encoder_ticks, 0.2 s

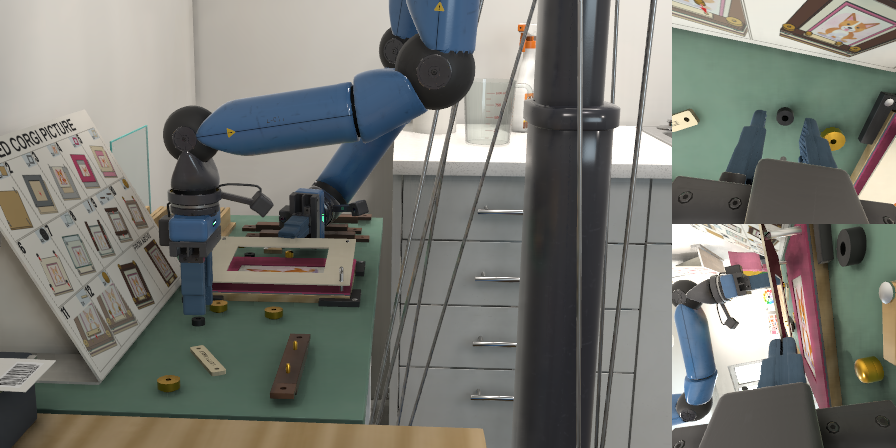R joints 29 1 36 73 -96 -56, 306 -98 50, 21 97 -9, 0 -10 -100, 1. L joints -3 -5 86 0 -81 3, 392 198 34, 0 0 -100, 0 -100 0, 34. Torso joints 845. Base. Camera 123 1350 418, 7 -97 -23, -100 -7 0
2378,2056,2463,2884,960,1414,1,2013,1990,3027,2049,1129,2083,34,845,0,0,2048

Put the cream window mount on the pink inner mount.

2378,2055,2465,2884,960,1415,9,2011,1997,2996,2049,1153,2085,34,845,0,0,2048
